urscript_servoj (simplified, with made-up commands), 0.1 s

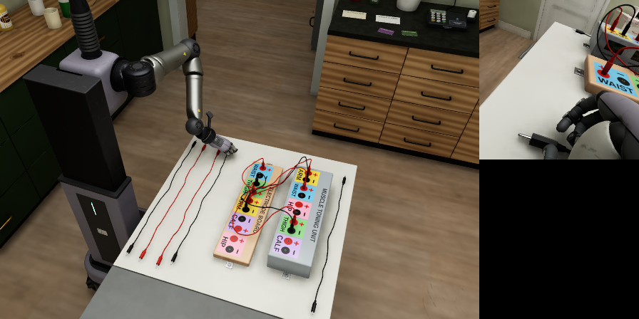R joints 90 7 -29 131 13 61 101, 236 -417 12, 47 -9 -88, -20 -98 -1, 10, tips 15 24 90, 14 56 91, 5 36 62, -8 34 55. Torso joints 826. Base. Camera -942 -895 1185, 68 25 -69, 35 -94 1
servoj([1.5654, 0.1271, -0.5072, 2.2786, 0.2344, 1.0716, 1.7607])
rq_move(225)
set_thumb([0.015, 0.024, 0.090])
set_index([0.014, 0.056, 0.091])
set_middle([0.005, 0.036, 0.062])
set_ring([-0.008, 0.034, 0.055])
set_torso([0.826])
set_base([0.000, 0.000, 0.0000])

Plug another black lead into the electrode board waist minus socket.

servoj([1.5409, 0.1286, -0.4853, 2.2362, 0.2606, 1.0535, 1.7455])
rq_move(223)
set_index([0.014, 0.055, 0.091])
